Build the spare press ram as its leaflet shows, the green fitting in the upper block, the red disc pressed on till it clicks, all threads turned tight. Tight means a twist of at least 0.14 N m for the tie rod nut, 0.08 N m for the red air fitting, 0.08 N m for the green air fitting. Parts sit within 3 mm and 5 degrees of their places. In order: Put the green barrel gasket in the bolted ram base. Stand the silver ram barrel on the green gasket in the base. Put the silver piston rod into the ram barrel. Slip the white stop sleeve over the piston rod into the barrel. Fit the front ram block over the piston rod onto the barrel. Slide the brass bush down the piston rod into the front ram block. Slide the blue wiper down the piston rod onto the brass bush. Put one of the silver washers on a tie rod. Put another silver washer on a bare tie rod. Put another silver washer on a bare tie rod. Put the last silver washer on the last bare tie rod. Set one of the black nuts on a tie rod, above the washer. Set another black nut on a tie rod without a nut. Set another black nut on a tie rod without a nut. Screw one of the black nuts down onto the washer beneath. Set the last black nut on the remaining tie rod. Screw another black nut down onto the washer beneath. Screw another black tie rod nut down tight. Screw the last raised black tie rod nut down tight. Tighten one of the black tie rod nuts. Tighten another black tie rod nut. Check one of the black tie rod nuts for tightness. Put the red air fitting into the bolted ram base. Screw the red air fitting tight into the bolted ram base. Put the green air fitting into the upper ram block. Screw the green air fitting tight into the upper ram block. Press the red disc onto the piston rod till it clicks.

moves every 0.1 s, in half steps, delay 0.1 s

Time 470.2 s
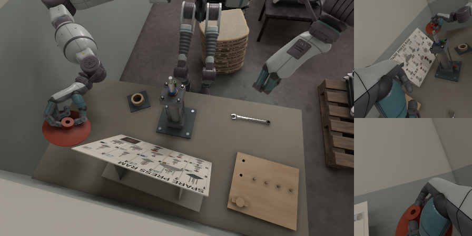C564 R394648321510540409422446468017t523532633i525583636m509556578e350634477 L561622337500600501581499559010t524463633i526421635m509445593e667603418

R554408516481496535500e502488490
R554412516481496535500e505490485
R554432516481498535500e505496483
R554452516481498535500e505502485
R552470514481496535500e504506487
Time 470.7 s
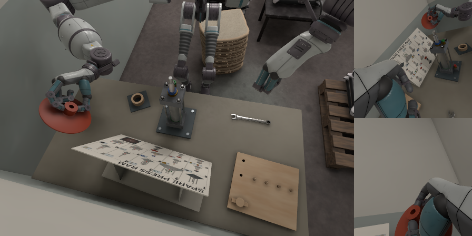C564 R407627324501527404445420477017t524532633i525583636m509556578e351632473 L561622337500600501581499559010t524463633i526421635m509445593e667603418

R552478514481496535500e505506485
R552484514481498535500e505508483
R552484516481498535500e505504485
R552484516481498535500
R552484514483496536500
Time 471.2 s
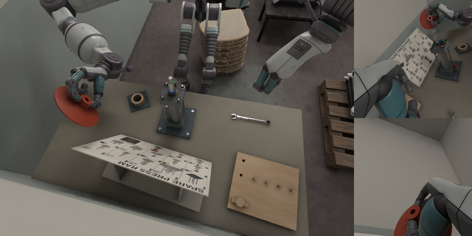C564 R420622327497510401473404491018t526531633i525583636m509556578e352633469 L561622337500600501581499559010t524463633i526421635m509445593e667603418

R550484513483496536500
R548482513481498535500
R550484513481498535500e504500487
R550484513481496535500e504494487
R550482513481496535500e504492487
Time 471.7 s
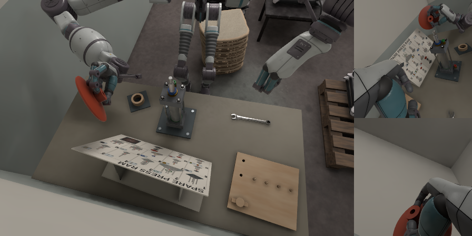C564 R434619331498493400504400507018t527531633i525582636m509556578e353635465 L561622337500600501581499559010t524463633i526421635m509445593e667603418

R549482511479498535500e505494485
R549482511479498535500e504496487
R549482511481496535500e504492489
R549482511481496535500e504490489
R549482511479498535500e505484485
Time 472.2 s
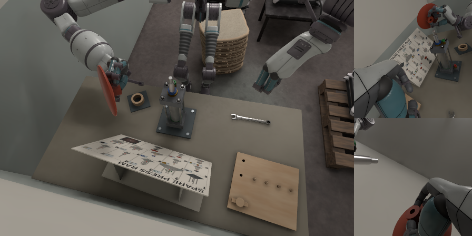C564 R447615334505476403533409524018t528531633i525582636m509556578e355634461 L561622337500600501581499559010t524463633i526421635m509445593e667603418

R549482511479498535500
R547482511481498535500
R547480511481496535500t497520493
R547480511481496535500
R547480511479496535500
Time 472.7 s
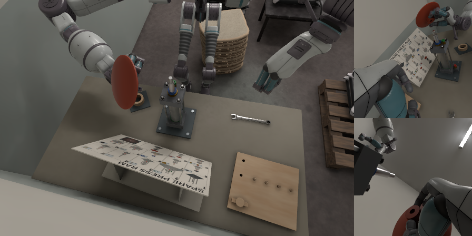C564 R460611337517462409558429540018t528531633i526582636m509556578e356631457 L561622337500600501581499559010t524463633i526421635m509445593e667603418

R547480509479498535500e504470487
R547478509479498535500e507470485
R547476509480496533500e507468485
R547482511480496533500e507466485
R547488511480498533500e509466483
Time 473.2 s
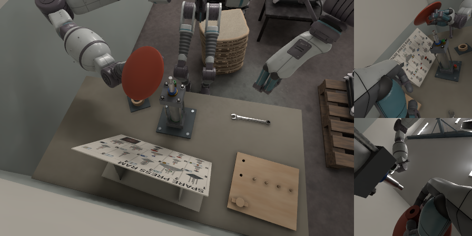C564 R473607340532452418574458553018t527531633i526583636m509556578e358625453 L561622337500600501581499559010t524463633i526421635m509445593e667603418

R547494509479498535500e506468487
R547498509480496533500e509468483
R545506508482496531500e511468482
R539504507483498527500t497520494e511468484
R527506507486498520500e506476491
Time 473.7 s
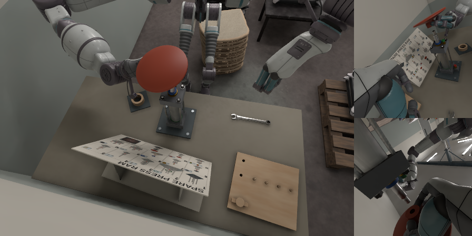C564 R486609343548449428580491560018t527531633i525583636m509556578e360618449 L561622337500600501581499559010t524463633i526421635m509445593e667603418

R517512505494498513500e505490493
R508502501e503494496
R504498501e500494500
Re500494500
R502492500500500502500
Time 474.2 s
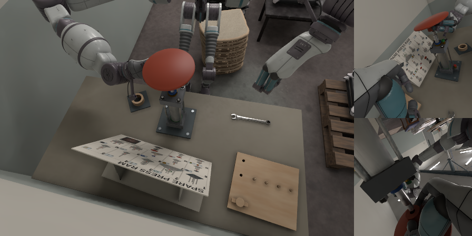C564 R489611344552449431580500561018t526531633i525583636m509556578e361616447 L561622337500600501581499559010t524463633i526421635m509445593e667603418

hold
hold
hold
Rt498519493i505478487
R502492502
hold
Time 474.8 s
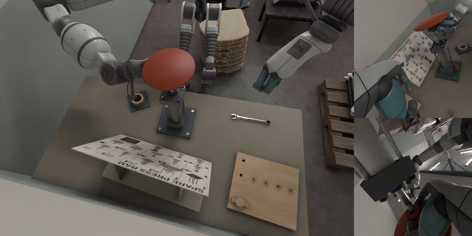C564 R489611344552449431580500561018t525531633i526583636m509556578e362615447 L561622337500600501581499559010t524463633i526421635m509445593e667603418

hold
hold
R500496502502500498500
R499500504505500497500
R499500504
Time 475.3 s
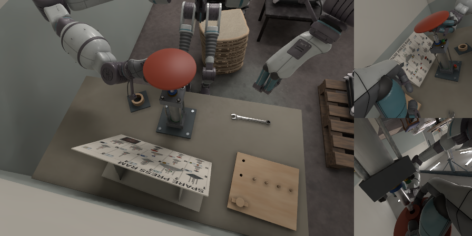C564 R489611344552450431580500561017t524532632i529583636m509556578e361615447 L561622337500600501581499559010t524463633i526421635m509445593e667603418

hold
R502492502500500500500
Rt500518495
Rt502519493i500479489
R502498500500500498500
R502502500
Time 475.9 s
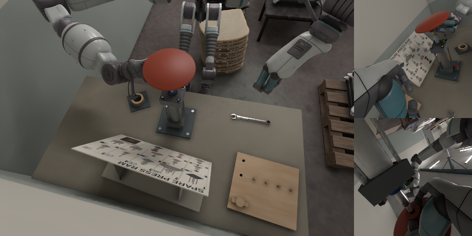C564 R489612344551450430580498560017t524532632i528583636m509556578e361616448 L561622337500600501581499559010t524463633i526421635m509445593e667603418

R502506500
R502504500
R502504500
R502504502
R502504502
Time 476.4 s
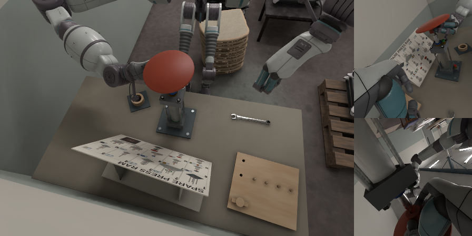C564 R489614344551449430580497560017t526532632i525584636m509556578e361618447 L561622337500600501581499559010t524463633i526421635m509445593e667603417

R502504500
R502504500
R502504500
R502506500
R500506500
